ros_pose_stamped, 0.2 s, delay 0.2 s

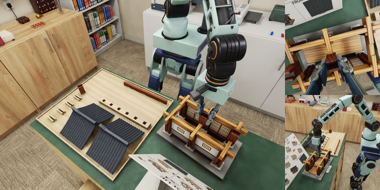R 459 349 168, 0 1 -100, -11 -99 -1, 25. Base. Camera 880 407 691, -54 -43 -72, -57 82 -6
pose: {position: {x: 0.4586, y: 0.3493, z: 0.1677}, orientation: {x: -0.999, y: 0.055, z: 0.001, w: 0.003}}
gripper: {position: 0.0246}
base: {forward: 0.0000, left: 0.0000, turn_left: 0.000}

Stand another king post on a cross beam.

pose: {position: {x: 0.4585, y: 0.3493, z: 0.1677}, orientation: {x: -0.999, y: 0.055, z: 0.001, w: 0.003}}
gripper: {position: 0.0418}
base: {forward: 0.0000, left: -0.0002, turn_left: 0.000}
